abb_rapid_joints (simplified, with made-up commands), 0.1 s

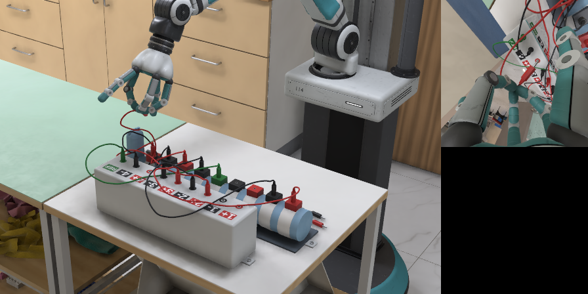R joints 11 33 72 6 46 -104, 801 -127 269, 50 -3 -87, 1 100 -3, 0, tips 0 -7 135, 99 -32 139, 5 6 136, -6 5 136, -100 -32 140. Torso joints 608. Base. Camera 1972 957 1006, -72 -52 -46, -59 81 1
MoveAbsJ [11.1,32.8,71.6,5.5,45.7,-103.6], v10, fine, tool0;
g_MoveTo 0.0;
Set_thumb [0.0,-7.2,135.4];
Set_index [99.1,-31.9,139.5];
Set_middle [5.4,6.3,135.7];
Set_ring [-5.7,5.1,135.6];
Set_little [-99.9,-32.2,139.7];
Set_torso [608.0];
Set_base [0.0,0.0,0.0];

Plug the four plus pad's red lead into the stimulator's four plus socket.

MoveAbsJ [7.3,36.3,71.1,4.1,38.4,-99.1], v400, fine, tool0;
Set_thumb [0.0,-1.1,130.9];
Set_index [99.2,-31.8,139.4];
Set_middle [0.8,1.4,130.8];
Set_ring [-0.8,1.3,132.0];
Set_little [-101.5,-32.9,138.2];
